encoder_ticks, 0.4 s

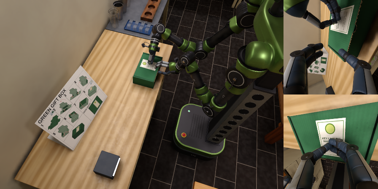R joints -7 22 96 58 -99 115, 582 -28 965, 3 31 -95, 2 -95 -31, 0, tips 0 -6 144, 12 3 146, -12 4 146. L joints -33 -2 134 -13 -112 26, 502 54 1014, 88 0 -47, -47 0 -88, 40, tips 0 29 145, 12 -28 146, -12 -28 147. Torso joints 618. Base. Camera 376 920 2089, 14 -51 -85, -95 -31 3
1974,2300,3143,2713,924,3361,0,0,-6,144,12,3,146,-12,4,146,1668,2022,3569,1898,773,2347,40,0,29,145,12,-28,146,-12,-28,147,618,0,0,2048

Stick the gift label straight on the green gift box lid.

1970,2248,3213,2714,918,3378,0,0,-4,144,12,2,146,-12,4,145,1668,2022,3568,1898,774,2347,39,0,29,145,12,-28,146,-12,-28,146,618,0,0,2048
